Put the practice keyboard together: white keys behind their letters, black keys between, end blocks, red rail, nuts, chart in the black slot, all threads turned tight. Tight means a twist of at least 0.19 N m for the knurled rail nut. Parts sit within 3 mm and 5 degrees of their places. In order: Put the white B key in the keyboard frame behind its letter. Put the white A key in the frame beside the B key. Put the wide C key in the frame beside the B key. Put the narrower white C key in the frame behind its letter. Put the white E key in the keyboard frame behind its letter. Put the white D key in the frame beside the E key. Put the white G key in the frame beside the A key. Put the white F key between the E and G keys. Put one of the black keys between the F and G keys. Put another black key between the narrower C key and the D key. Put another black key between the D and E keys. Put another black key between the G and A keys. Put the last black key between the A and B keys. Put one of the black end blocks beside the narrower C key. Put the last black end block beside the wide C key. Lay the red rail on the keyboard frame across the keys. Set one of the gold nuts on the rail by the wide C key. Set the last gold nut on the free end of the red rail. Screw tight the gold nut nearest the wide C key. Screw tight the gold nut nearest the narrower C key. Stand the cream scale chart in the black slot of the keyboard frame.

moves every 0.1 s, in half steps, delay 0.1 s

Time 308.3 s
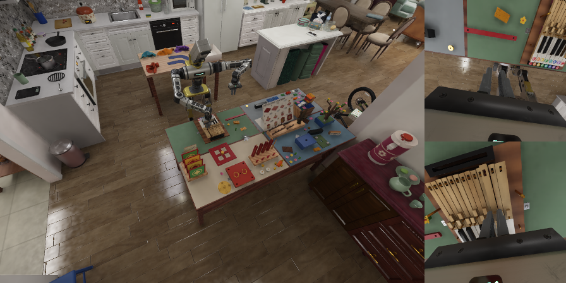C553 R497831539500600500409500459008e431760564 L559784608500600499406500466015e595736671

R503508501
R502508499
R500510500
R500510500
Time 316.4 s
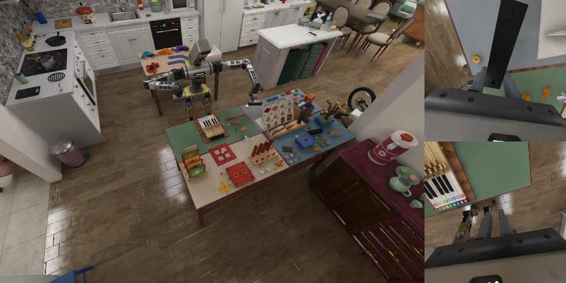C553 R433783562499600500406499465015e365740584 L612820620500600500497500400036e595749689

L406492449500534500500
L408492448500534500500
L408492448500536500500e503488447
L406492449500536500500e502486438
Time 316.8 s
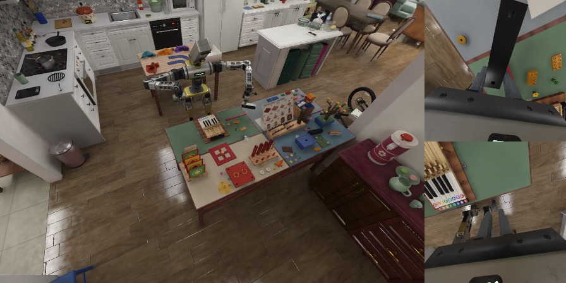C553 R433783562499600500406499465015e365740584 L591819609500600500470501405036e596747679

L406492449498536501500e498484431
L406494449500536500500e496490428
L408492448500534500500e491488424
L409492450500534500500
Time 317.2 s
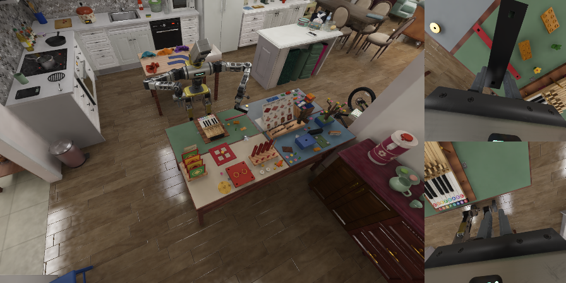C553 R433783562499600500406499465015e365740584 L570817598500600500446500416036e596744663

L408490448500536500500
L406492449498536501500
L406494449498534501500
L408492448500534500500e461494416
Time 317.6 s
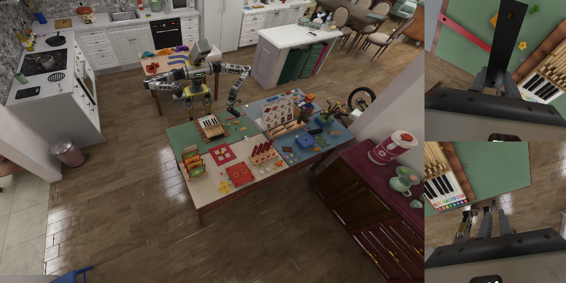C553 R433783562499600500406499465015e365740584 L550816586500600500425500434036e590743644

L409492450500536500500e451488415
L413498452500534500500
L427512460497528499500
L445526467497520499500
